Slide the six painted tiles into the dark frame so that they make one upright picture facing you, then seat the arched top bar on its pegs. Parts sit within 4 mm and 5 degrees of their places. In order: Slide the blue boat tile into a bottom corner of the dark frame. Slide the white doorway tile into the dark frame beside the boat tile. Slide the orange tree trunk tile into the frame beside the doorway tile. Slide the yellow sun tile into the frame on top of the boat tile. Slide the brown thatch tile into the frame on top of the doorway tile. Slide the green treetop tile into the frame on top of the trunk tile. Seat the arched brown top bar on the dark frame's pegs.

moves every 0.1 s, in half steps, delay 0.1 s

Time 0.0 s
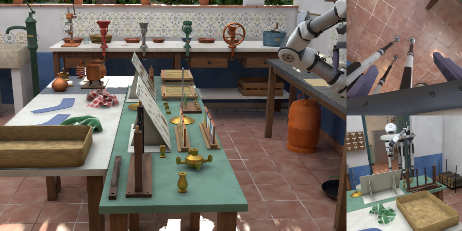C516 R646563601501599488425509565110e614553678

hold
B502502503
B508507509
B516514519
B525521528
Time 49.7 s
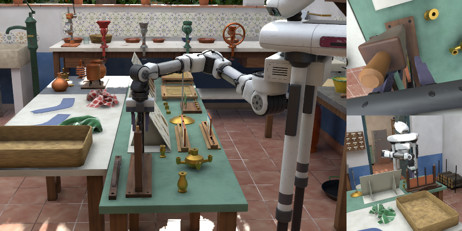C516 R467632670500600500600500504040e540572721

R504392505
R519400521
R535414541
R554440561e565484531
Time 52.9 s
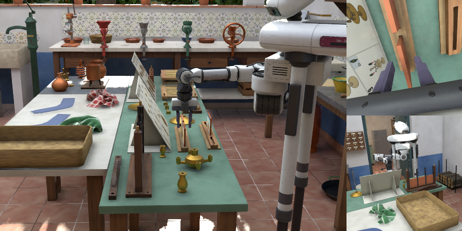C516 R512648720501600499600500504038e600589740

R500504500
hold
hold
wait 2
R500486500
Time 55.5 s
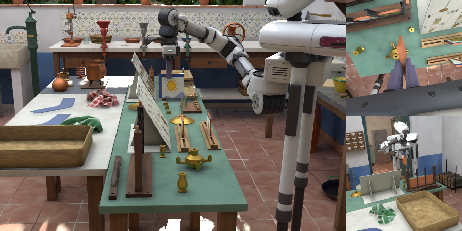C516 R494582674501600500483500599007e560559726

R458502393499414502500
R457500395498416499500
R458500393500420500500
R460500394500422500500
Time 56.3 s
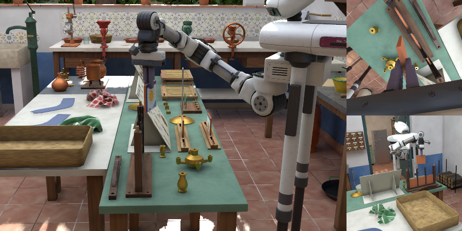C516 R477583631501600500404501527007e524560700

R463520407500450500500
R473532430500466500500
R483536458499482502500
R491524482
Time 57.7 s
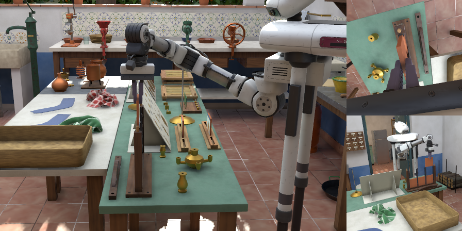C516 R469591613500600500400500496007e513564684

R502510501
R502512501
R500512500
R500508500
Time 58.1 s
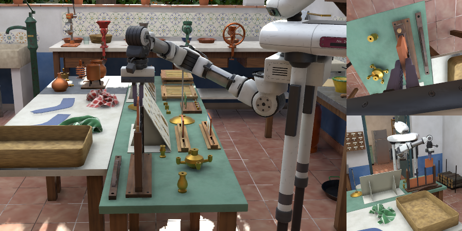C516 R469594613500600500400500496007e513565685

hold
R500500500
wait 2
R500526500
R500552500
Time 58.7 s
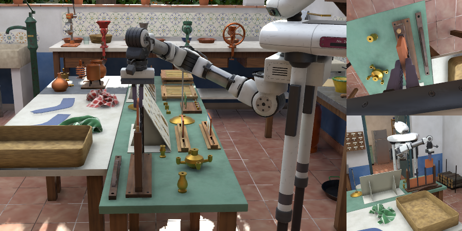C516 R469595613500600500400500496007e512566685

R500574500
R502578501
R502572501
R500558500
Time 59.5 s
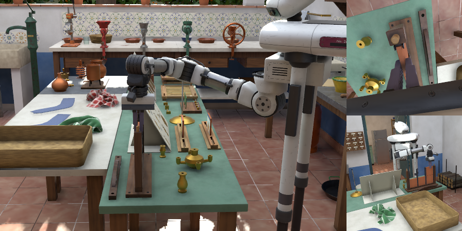C516 R469617613500600500400500496007e511576690

hold
R500500500
hold
hold
hold
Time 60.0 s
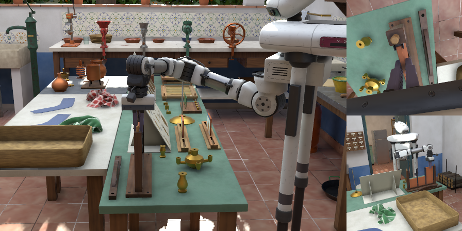C516 R469617613500600500400500496007e511576690

R500500500500500500514
R500500500500500500511
hold
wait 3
R500490500500500500522
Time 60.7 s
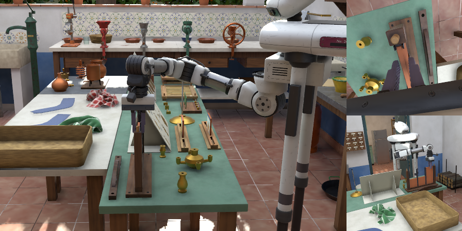C516 R469617613500600500400500496018e511576690

R500466500
R506442510
R518428534
R530436560
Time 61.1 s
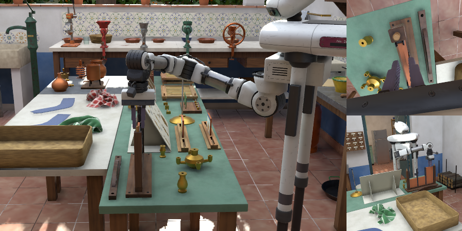C516 R470611613500600500400500496021e512573690

R541456582e552476569
R548478594e569470580
R551490598e576480584
R551498598
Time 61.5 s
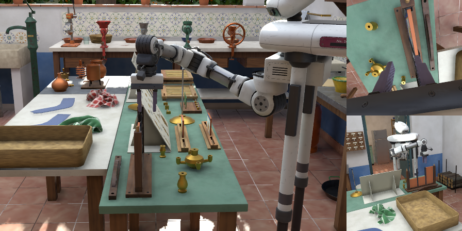C516 R478602628500600500400500496040e522568702

R551502598
R552502601e583508574
R552502601e598492568
R553502599e599496560
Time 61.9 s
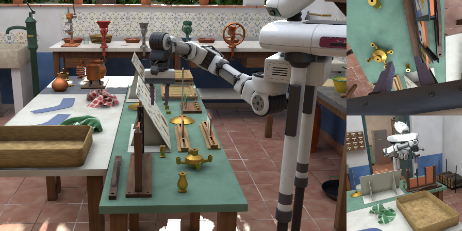C516 R488601648500600500400500496040e538569719

R551502598e601500552
R551502598e608496544
R550500600e606502539
R553500599e605506532
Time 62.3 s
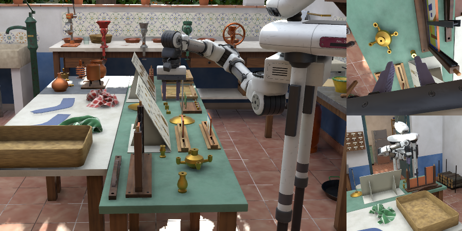C516 R499602668500600499400500496040e559568730

R553502599e610500523
R553502599e613492513
R551500598503500499500e610490505
R550502600e598502501
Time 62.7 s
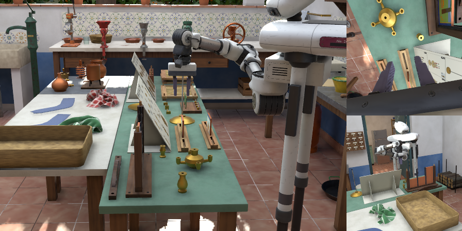C516 R510602688500600499400500496040e582568735

R550502600e598494492
R553502599e593498489
R553500599e582508490
R553502599e576502483
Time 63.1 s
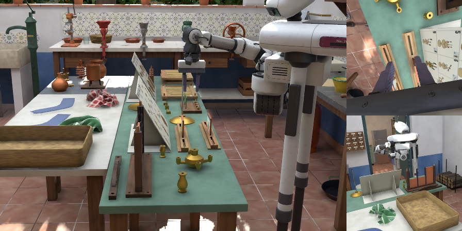C516 R520602708500600500400500496040e603567734

R551502598e569496479
R551504598e558504483
R551512598e553498480
R550526595e550500481
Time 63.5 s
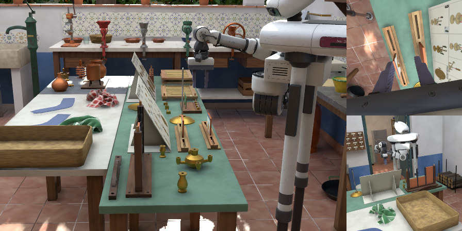C516 R531603728500600500400500495040e617569731

R548540590e542516488
R542558580501498498500
R533578567
R524590549
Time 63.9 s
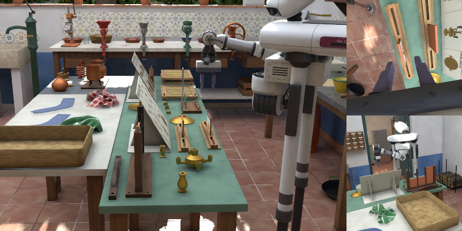C516 R541611747500600499400500495040e626572729

R517596529
R507592513
R503578504
R502554501
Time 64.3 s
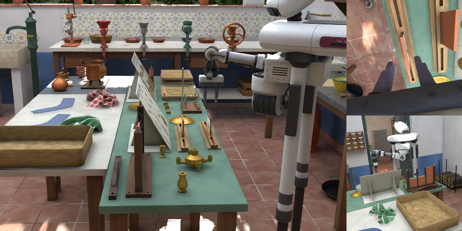C516 R544629754501600500400501495040e629583730

R500526500
hold
R498500499
hold
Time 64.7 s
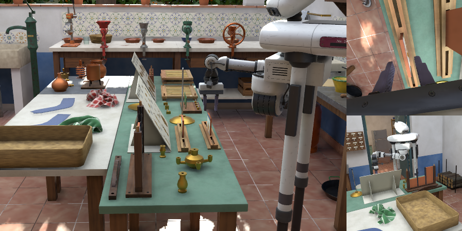C516 R545637754501600500400501495040e630586730

R500506500
R500520500
R500534500
R499544502
R499544502503500499500
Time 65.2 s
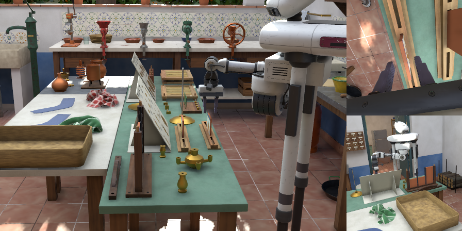C516 R544640754501600500400501495040e630588730

R500536500
R498524499500500500460
R500514500
R500508500
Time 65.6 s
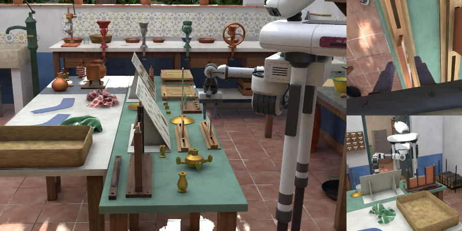C516 R544648754501600501400501495040e630591731

hold
hold
hold
hold
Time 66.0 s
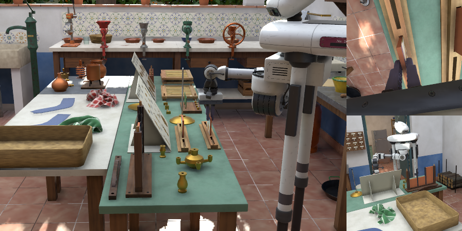C516 R544649754501600500400501495008e630592731

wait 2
R500484500
R500466500
R500438500
R500414500
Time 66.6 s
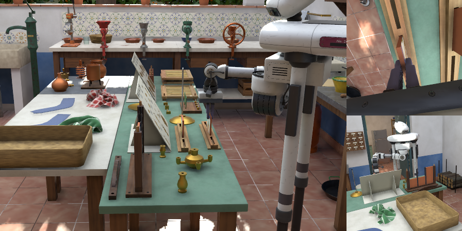C516 R544646754501600500400501495007e630590731

R500396500
R500390500500502500500
R499390497500516500500
R496390494500530500500
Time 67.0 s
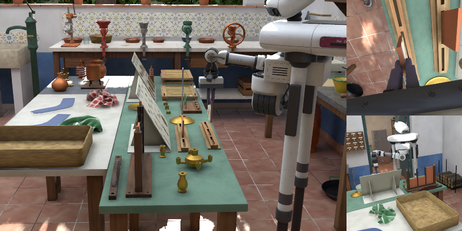C516 R544626754501600500400501495007e629581730

R491390486500542500500
R486392479500548500500
R476398468500554500500
R469406455500558500500e466456496
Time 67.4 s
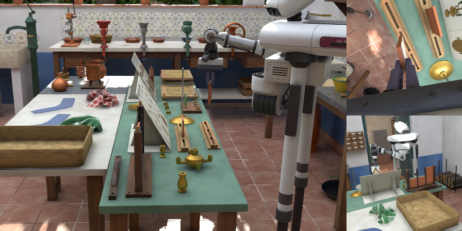C516 R543604752501600500402501522007e625567727

R459420440502562501500e456482511
R451434430501564503500e449492516
R445452420499568502500e443492515
R441466413499570502500e439490514
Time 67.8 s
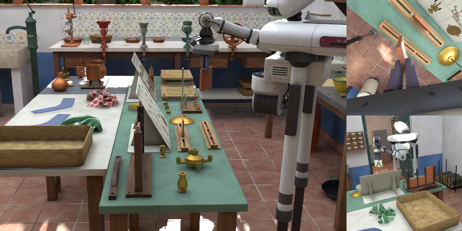C516 R535587740501600501420500561007e617561728

R438482410500572500500e439486509
R437490409499574502500e439480505
R437496409499576502500e438474498
R437498409499576502500e437472495
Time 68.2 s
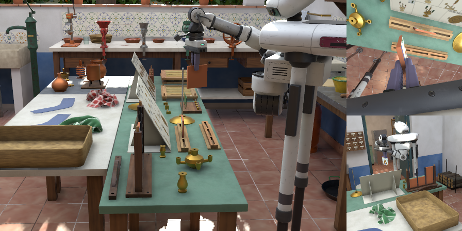C516 R522582722501600500460500592007e604558730

R438500407499576502500e429476493
R438500407499576502500e430472487
R438500407500576500500e421478487
R437500409500574500500e408492491
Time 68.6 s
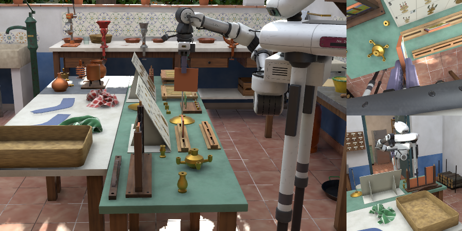C516 R509582703500600500512500599007e591552728

R437500409499574502500e400508493
R437500409499572502500e399508486
R438500407499570502500e400502476
R438500407500568500500e403496466
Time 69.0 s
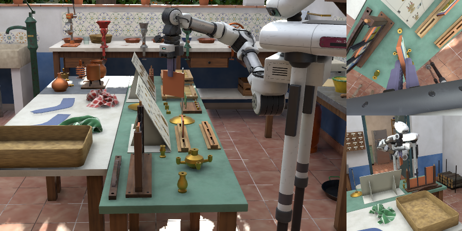C516 R496582685500600500560500580007e571552726

R438500407500566500500e404498460
R438500407500564500500e405502453
R438500407499558502500e407506450
R438504410499554502500e407514445
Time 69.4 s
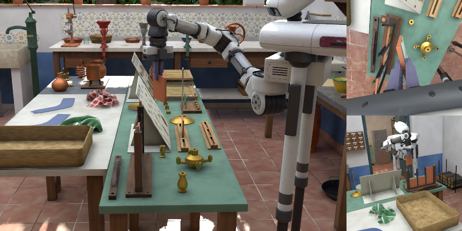C516 R482582664501600500592499540007e546552715

R441514413499548502500e419510443
R446524421500542500500e435502442
R460532441500528500500e456502459
R476536463499516502500
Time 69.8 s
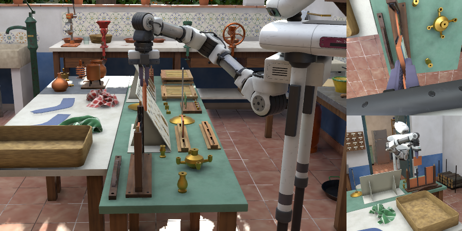C516 R471585648501600500599499511007e534553706

R489526486
hold
hold
R500498500
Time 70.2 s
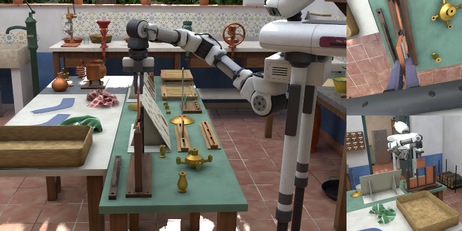C516 R468590643500600500600500504007e531554703

R500500500
R500502500
R501506498498500499500
R500510500
R500512500
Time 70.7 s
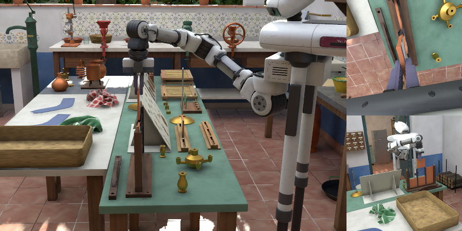C516 R468591643501600499600499504007e530554703

R500510500
R502510501
R502512501
R500512500
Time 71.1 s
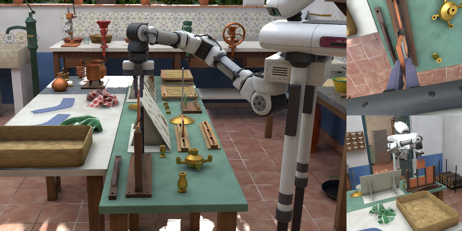C516 R468594643501600499600499504007e530555704

hold
hold
hold
R500524500
R500552500
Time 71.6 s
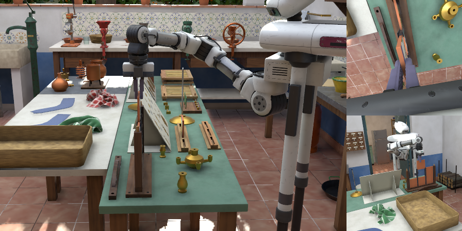C516 R468595643501600499600499504007e530556705

R500576500
R502578501
R502572501
R501558498
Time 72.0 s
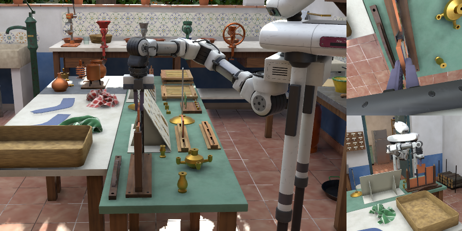C516 R468608643501600499600499504007e530561707

R501540498
R500524500
R500512500
hold
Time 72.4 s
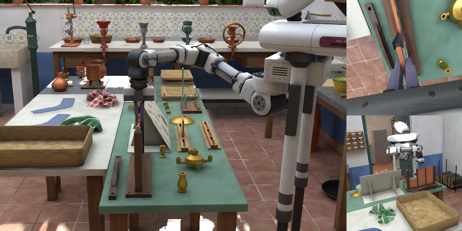C516 R468617643501600499600499504007e529565709

R500502500500500500500
hold
R500500500
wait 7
R500500500500500500515
R500500500500500500511
hold
hold
hold
hold
hold
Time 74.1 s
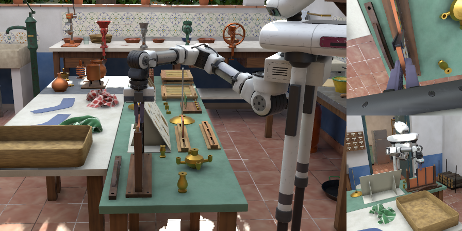C516 R468618643501600498600499504007e529565709

hold
R500500500500500500522
R500482500
R500456500
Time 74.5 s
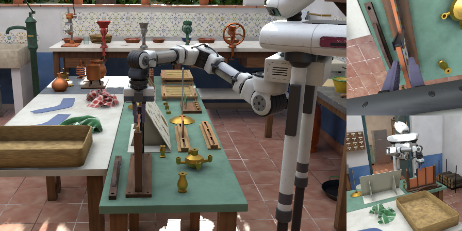C516 R468618643501600498600499504018e529565709

R507434517
R517426542
R529438571
R537462591
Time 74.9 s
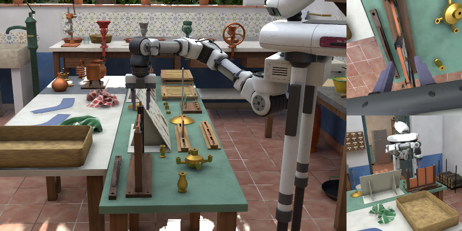C516 R470604649500600498600500504040e533560710

R541484600e570508556
R541496604e572516557
R541502604e574520554
R541502604503500499500
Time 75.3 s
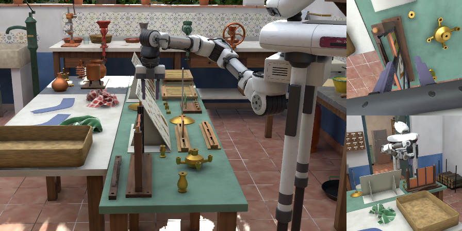C516 R478601669500600498600500504040e547560721

R542502602
R541502604
R543504605
R543502605e570524529
